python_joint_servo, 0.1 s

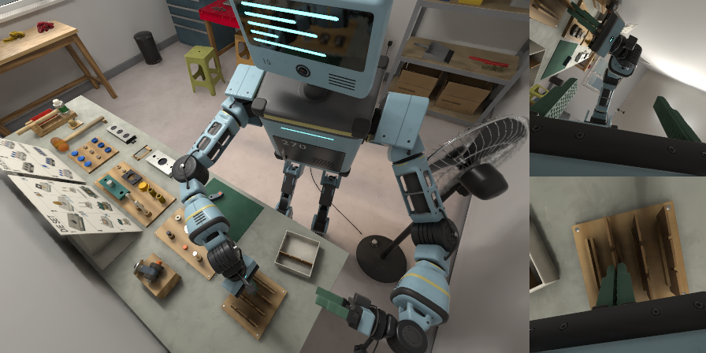R joints 95 19 -84 74 -96 64 -26, 584 -25 55, 9 38 -92, 98 -22 0, 2. L joints 68 38 -39 71 142 -78 -154, 553 173 207, -6 -100 2, 37 0 93, 110. Torso joints 440. Base. Camera 701 126 902, -53 -28 -80, -39 92 -7
right.servo_j([1.662, 0.338, -1.471, 1.285, -1.680, 1.123, -0.454])
right.gripper.move(0.002)
left.servo_j([1.181, 0.663, -0.684, 1.240, 2.482, -1.356, -2.688])
left.gripper.move(0.110)
torso.move(0.440)
base.move(0.000, 0.000, 0.000)

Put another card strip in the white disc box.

right.servo_j([1.711, 0.354, -1.450, 1.347, -1.658, 1.179, -0.408])
right.gripper.move(0.000)
